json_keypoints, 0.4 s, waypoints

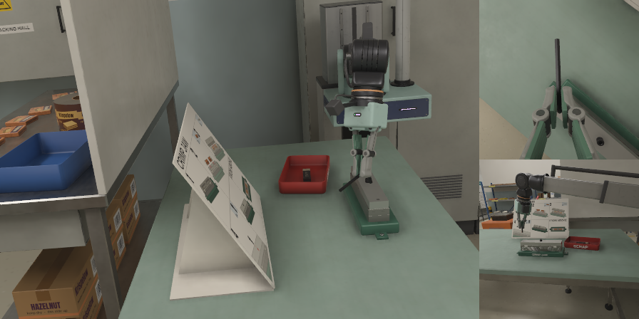R 992 -204 149, 30 -14 -94, -75 -65 -14, 5. Base. Camera 2011 -414 557, -94 -3 -34, 0 100 -9
{"arm": {"points": [956.2, -186.9, 262.4, 1001.0, -195.9, 150.8, 982.3, -212.1, 147.4]}, "base": [0.0, 0.0, 0.000]}

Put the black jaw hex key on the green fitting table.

{"arm": {"points": [1037.9, -201.8, 251.8, 1089.0, -212.4, 143.3, 1085.9, -232.0, 145.6]}}
